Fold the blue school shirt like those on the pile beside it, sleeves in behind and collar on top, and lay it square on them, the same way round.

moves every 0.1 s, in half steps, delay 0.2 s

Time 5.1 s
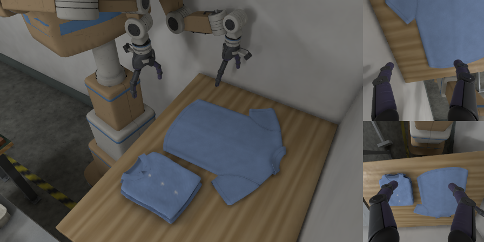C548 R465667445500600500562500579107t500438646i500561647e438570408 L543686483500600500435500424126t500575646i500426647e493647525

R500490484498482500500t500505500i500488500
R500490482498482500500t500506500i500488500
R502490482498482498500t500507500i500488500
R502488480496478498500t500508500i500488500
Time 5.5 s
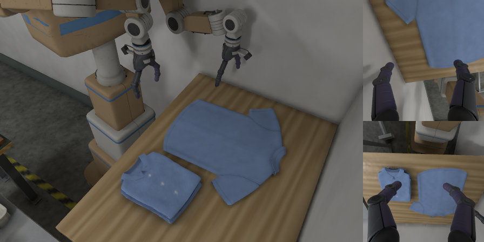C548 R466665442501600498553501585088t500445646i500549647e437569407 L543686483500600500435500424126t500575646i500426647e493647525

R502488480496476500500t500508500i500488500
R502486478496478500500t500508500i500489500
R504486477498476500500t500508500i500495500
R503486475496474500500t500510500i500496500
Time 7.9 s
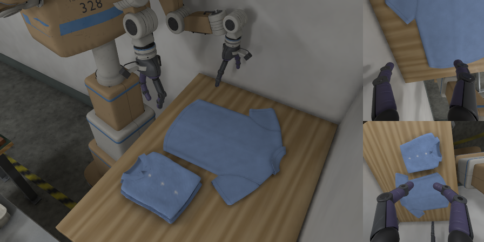C548 R476649406507598483435517574041t500471646i500529646e427550403 L543686483500600500435500424126t500575646i500426647e493647525

R505482469492468503500e495500494
R505482469492468503500e497504492
R505484469492468505500e497506490
R505484469492468505500e499504494
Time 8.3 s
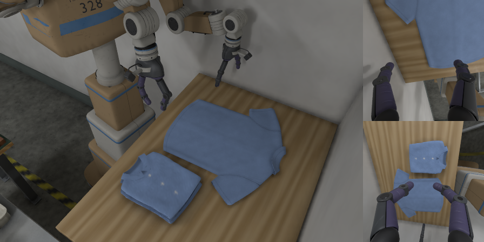C548 R478645399508598480417518554041t500471646i500529646e425549402 L543686483500600500435500424126t500575646i500426647e493647525

R505484469492470505500e500504496
R505484471492470505500e499506494
R505484471492470505500e500506496
R503484472493472507500e502506498
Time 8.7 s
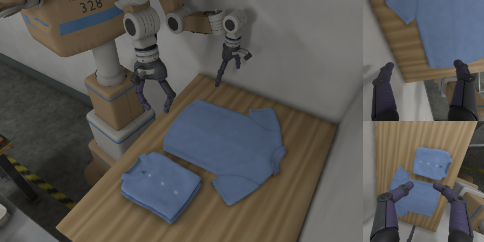C548 R479643393509597477408517535041t500471646i500529646e425549401 L543686483500600500435500424126t500575646i500426647e493647525

R503484474495472507500e502508496
R505484475494474505500e502506496
R505486475492474505500e502506498
R503486475492474505500e504508498
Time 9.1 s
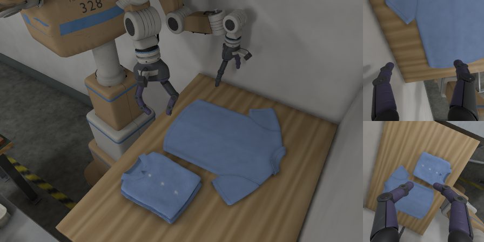C548 R481639386510596475402513512041t500471646i500529646e424550400 L543686482500600500435500424126t500575646i500426647e493647525

R503486475494476505500e502506498
R502486478494478505500e504504502
R502486478492478505500e504504502
R502488480492478505500e508510499
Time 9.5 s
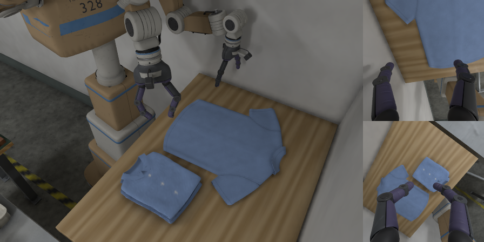C548 R482637381511596473401510496041t500471646i500529646e424550399 L543686483500600500435500424126t500575646i500426647e493647525

R504488481494480505500e506510497
R502488482496480504500
R500488484494482505500
R500490486494484505500
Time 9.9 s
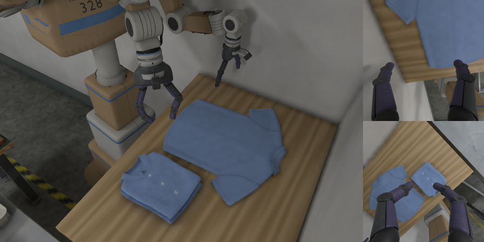C548 R484635376511595470402505478041t500471646i500529646e424551398 L543686482500600500435500424126t500575646i500426647e493647525

R500490486496486504500
R500490486496486502500e504510498
R501492490496488502500e504512498
R499494492498492502500
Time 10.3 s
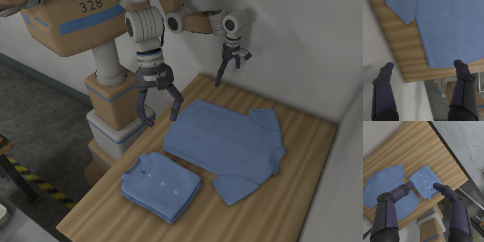C548 R484633373511594469405501469041t500471646i500529646e424550399 L543686483500600500435500424126t500575646i500426647e493647525

R498496498
hold
hold
hold
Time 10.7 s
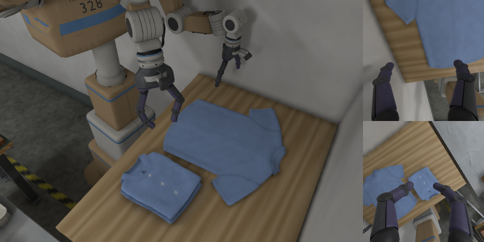C548 R485633372512594469407500464041t500471646i500529646e424551399 L543686482500600500435500424126t500575646i500426647e493647525

hold
hold
R494496503
hold
R494496501
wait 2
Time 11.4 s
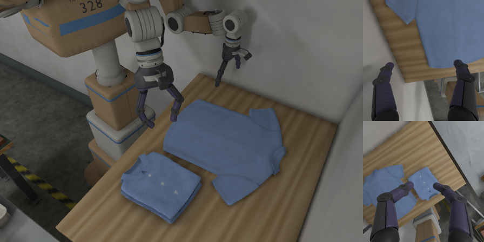C548 R484633372512594468407500464041t500471646i500529646e424551398 L543686483500600500435500424126t500575646i500426647e493647525

hold
L498492496500506496500
L500484486503518490500
L501472470506536483500
L499458454507556475500
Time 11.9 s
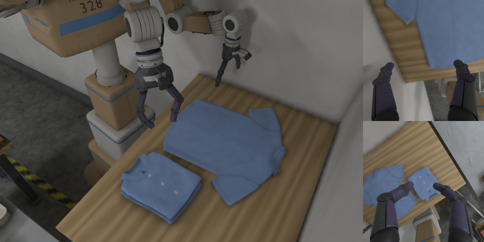C548 R484633372512594468407500464041t500471646i500529646e423551398 L543685482501600500433500425126t500575646i500426647e493647525

L493446438512574464500
L486438427518588458500
L473434416523604451500
L456436412528612447500
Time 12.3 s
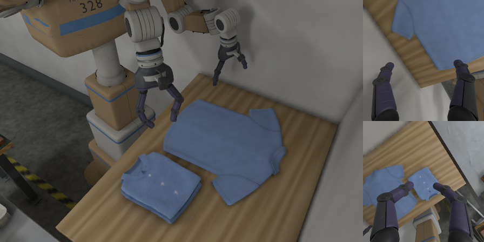C548 R484633372512594468407500464041t500471646i500529646e424551398 L544678473519598502412518455126t500575646i500426647e496645523

L438440412536618442500
L423450422542618441500
L411464435548618440500
L404482450550612440500
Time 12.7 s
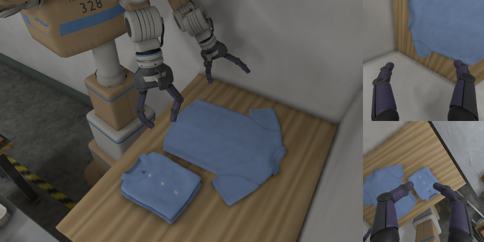C548 R484633372512594468407500464041t500471646i500529646e423551398 L537665455555583492423554534126t500575646i500426647e501642521

L406496468548604442500e515486492
L412508483548596444500e513488495
L421516496545582449500
L434520505538566458500
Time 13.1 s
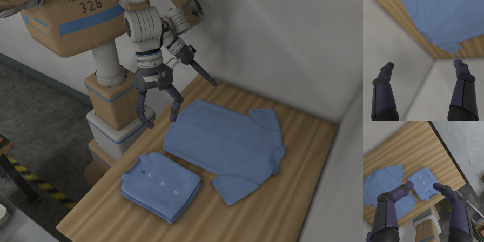C548 R484633372512594469407500464041t500471646i500529646e424551398 L518660443571562465501548588126t500575646i500426647e505638519

L451520509531550467500
L467516510522536478500
L483508506513520489500
L492500503
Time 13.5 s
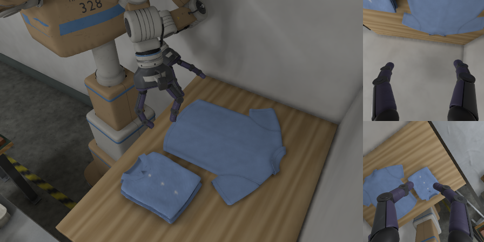C548 R484633372512594469407500464041t500471646i500529646e424551398 L503664442566551445559511580126t500575646i500426647e507636518

hold
hold
hold
hold
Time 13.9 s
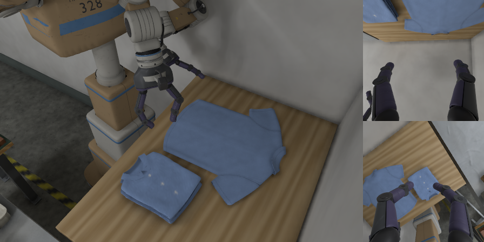C548 R484633372512594469407500464041t500471646i500529646e424551398 L502665443564551443564506577126t500575646i500426647e507636518

hold
L496494504
hold
hold
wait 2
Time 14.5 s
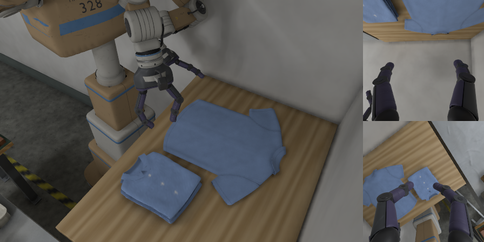C548 R484633372512594469407500464041t500471646i500529646e424551398 L502665443564551443563507577126t500575646i500426647e507637519

L496496496500504500500
L491494487500510502500
L485490471502516504500e522472482
L477484458503526506500e534458476
L468478449503536506500e539442470
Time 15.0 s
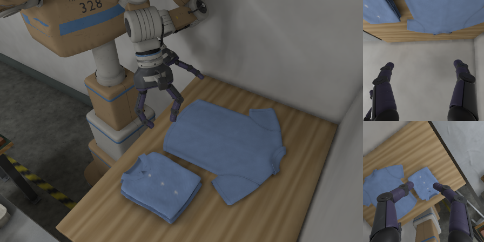C548 R484633372512594469407500464041t500471646i500529646e424551398 L501664441561552440567507574126t500575646i500426647e508636518

L460472444505544506500e543428469
L452466443509552505500e545416469
L442460448511558505500e545406467
L435454457512566503500e545388471
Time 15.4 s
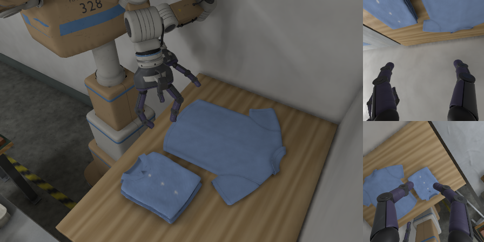C548 R484633372512594468407500464041t500471646i500529646e424551398 L492660428539556427586507551126t500575646i500426647e516622511

L432450469512570499500e542376477
L434450485514570497500e533374484
L438450501515572494500e523372493
L444448518517572492500e518370500
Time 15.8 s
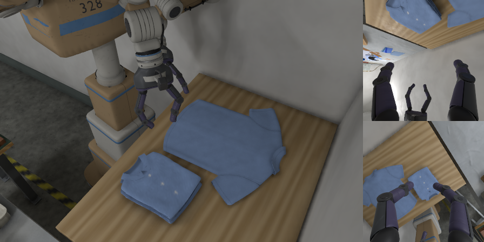C548 R484633372512594469407500464041t500471646i500529646e423551398 L480652420508562422599504513126t500575646i500426647e522605506

L451450533519568490500e507378507
L461454545519562490500e499392512
L469454550519558490500e494396517
L480458553517552492500e488406519
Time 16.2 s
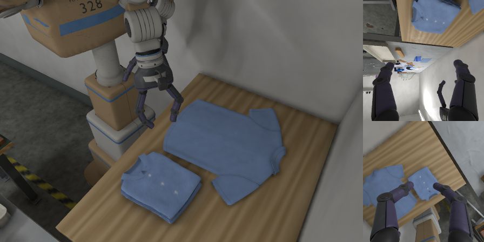C548 R484633372512594469407500464041t500471646i500529646e423551398 L468643424477571434594498466126t500575646i500426647e525579504

L487464550515544492500e488426519
L491468545513536495500e488440517
L494474537510526497500e490456515
L497482526506518497500e491470509
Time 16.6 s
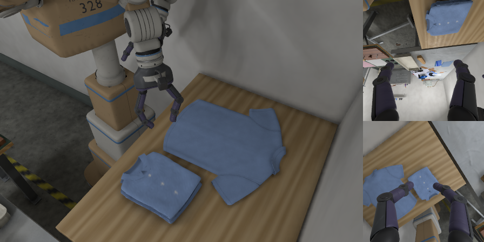C548 R484633372512594469407500464041t500471646i500529646e423551398 L464636435462579452577498436126t500575646i500426647e523559508

L498490514504510498500e496488504
hold
hold
hold
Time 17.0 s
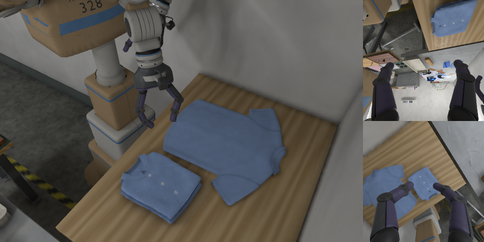C548 R484633372512594469407500464041t500471646i500529646e423551398 L464633439459582460569500428126t500575646i500426647e521552510

B500500501
B504497510
B512493525
B519489543
B525486556
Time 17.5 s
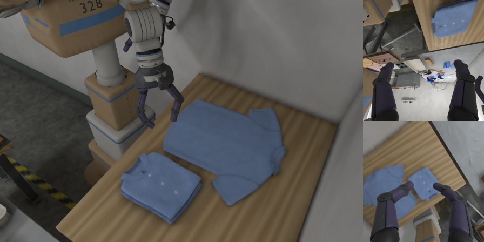C548 R485633372512594469407500463041t500471646i500529646e425551398 L464633440459582460570500429126t500575646i500426647e521552511

B529484564
B530483566
B527485560
B523487551
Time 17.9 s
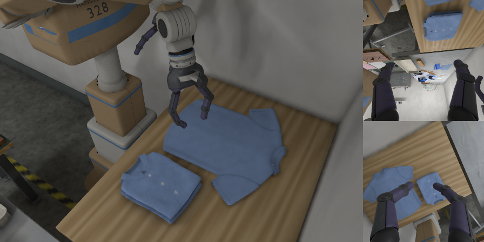C548 R512633373517594471415500448041t500471646i500529646e450551388 L479633436467582453581500442126t500575646i500426647e522552517

B516491535
B508495518
hold
hold
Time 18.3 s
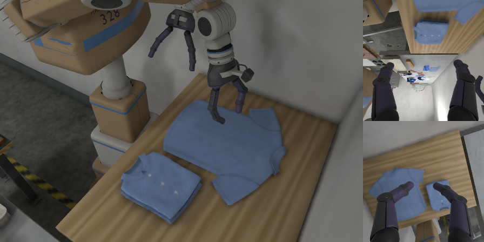C548 R530633378521594474422500437041t500471646i500529646e464550384 L490633436473582449588500453126t500575646i500426647e522552521

hold
hold
hold
hold
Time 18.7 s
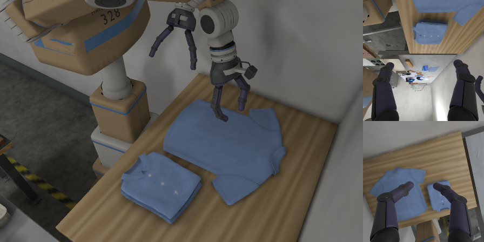C548 R530632378521594474422500437041t500471646i500529646e464550384 L489633436473582449588500453126t500575646i500426647e522552521

hold
hold
R496498502 L496500502
R496506502e504514504 L498506502e506520501
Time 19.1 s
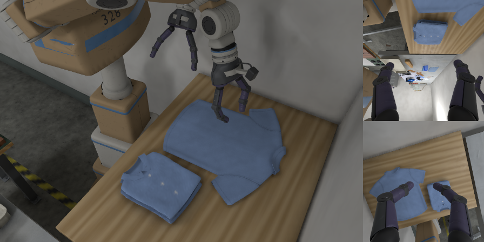C548 R530633378521594474422500437041t500471646i500529646e464551384 L490633436473582449588500453126t500575646i500426647e522552521

R498514500e506526501 L498514500e510538503
R498522500e504536502 L498522500e512550503
R496530502e504542502 L498530502e510556503
R494540503e504548502 L498538502e510562503
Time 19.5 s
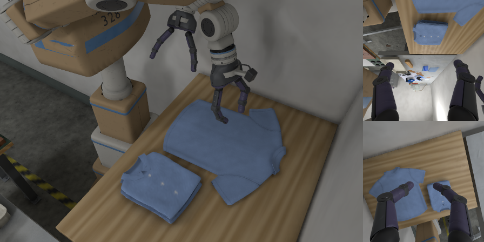C548 R530635378521594474422500437041t500471646i500529646e464553384 L490635436473582449588500453126t500575646i500426647e523556521

R496546502e506554499 L498546502e510568501
R496552500e508558499 L496550500e510572499
R498546500e506554499 L498546500e508564499
R496544500e506552501 L498544502e506560499
